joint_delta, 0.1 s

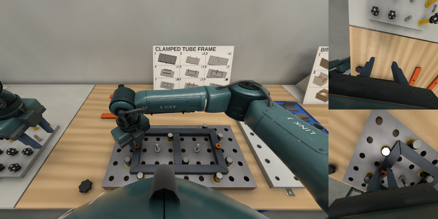R joints 79 -2 -91 92 -100 90 49, 351 102 926, -1 0 -100, 70 -71 -1, 19. L joints 77 89 -75 122 -90 91 120, 340 392 995, 1 0 -100, 100 -5 1, 48. Torso joints 421. Base. Head 0 45. Camera 110 0 1351, 71 0 -71, 0 -100 0

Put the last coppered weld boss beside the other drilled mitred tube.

R499500498501498498501519 L500500500500500501500500 B500500500 E499500
